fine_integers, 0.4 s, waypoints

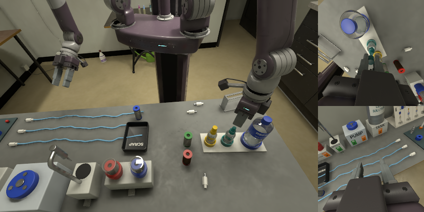R 457 -297 201, 83 12 -54, 14 -99 0, 47. L 360 443 163, 1 0 -100, 97 -26 1, 17. Base. Camera 730 337 596, -58 -32 -75, -41 91 -7
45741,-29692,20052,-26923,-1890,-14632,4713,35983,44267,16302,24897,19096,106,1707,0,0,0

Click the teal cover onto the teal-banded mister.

45722,-29705,20055,-26909,-1877,-14631,4713,36140,44072,14896,24889,19100,100,0,-5,1,-5
